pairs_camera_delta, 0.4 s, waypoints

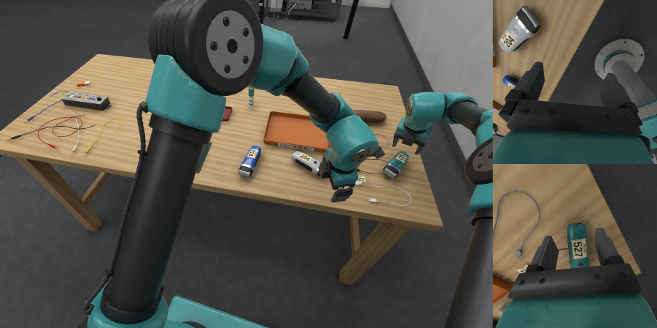R 575 -68 909, 25 53 81, 77 40 -50, 64. L 242 48 708, 8 51 86, 11 85 -51, 94. Camera 718, 0 -66 -76

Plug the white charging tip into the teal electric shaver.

R: position x=+0 y=+0 z=+0 rotation rx=+0.1 ry=+0.0 rz=+0.0 | L: position x=+61 y=+3 z=+9 rotation rx=-3.3 ry=+4.6 rz=+12.7
